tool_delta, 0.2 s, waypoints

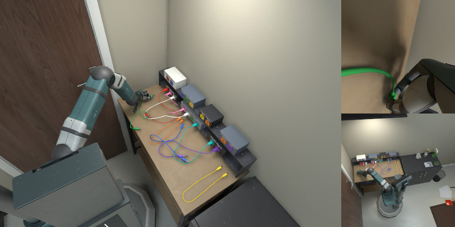R -124 964 983, 75 54 38, -50 8 86, 5, tips 15 32 124, 16 58 125, 7 44 68. Base. Camera 977, 2 76 65, 100 -3 0

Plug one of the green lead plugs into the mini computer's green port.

R495513504498486485495t501504499i500495499m500500500 B500500500
